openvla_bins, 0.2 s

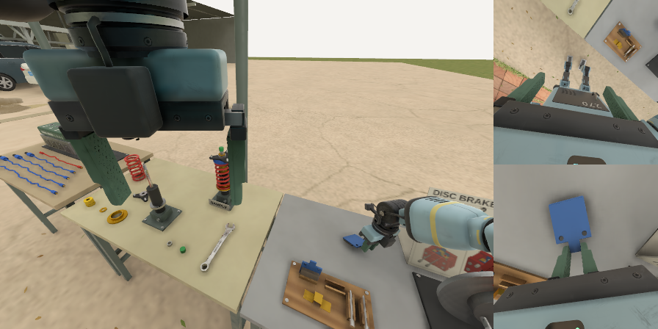R 460 314 674, 0 81 59, 97 -15 20, 20. L -71 26 182, 0 84 54, 100 0 0, 110. Base. Camera 682, 0 -84 -54

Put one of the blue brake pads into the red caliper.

124 105 132 139 126 131 41 128 128 128 128 128 128 255 128 128 128
